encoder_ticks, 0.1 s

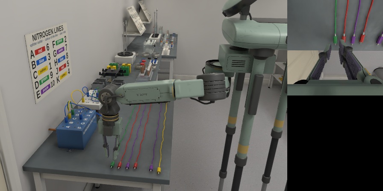R joints -83 109 100 93 74 80 83, 659 346 827, 0 5 -100, -100 -1 0, 22. Torso joints 597. Base. Camera 417 1201 1443, 12 -91 -38, -99 -14 1
1101,3289,3188,3101,2893,2955,2993,22,597,0,0,2048

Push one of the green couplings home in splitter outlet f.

1102,3285,3191,3112,2899,2948,2987,22,597,0,0,2048
